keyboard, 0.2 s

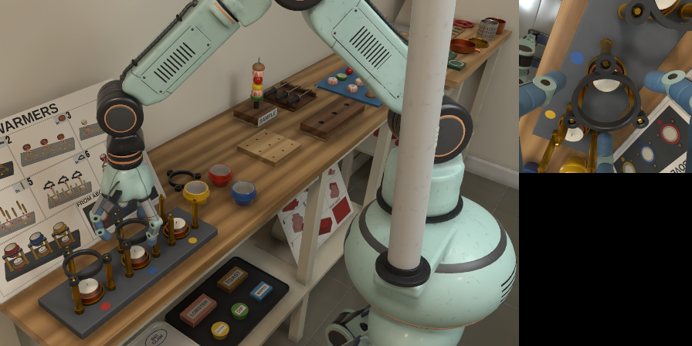R -204 635 743, 0 100 -1, -80 1 60, 81, tips 0 -49 147, 42 24 147, -42 24 146. Base. Camera 737, 3 55 83, 100 -6 0

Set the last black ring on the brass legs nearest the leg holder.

> d1 r17 w6
